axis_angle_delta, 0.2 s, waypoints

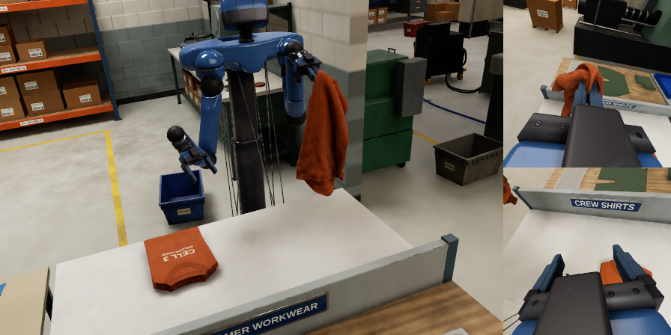R 525 -400 1238, 73 29 -62, 37 -93 0, 94. L 668 56 1593, 94 0 -35, 0 -100 0, 9. Base. Camera 2053 -688 2022, -85 28 -45, 35 94 -8

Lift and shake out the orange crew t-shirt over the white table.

right position: 0.0 0.0 0.0
left position: -0.1 0.0 0.0; rotation: 0.17 -0.69 0.70 0.7; gripper: 0.5
base: 0.0 0.0 0.0
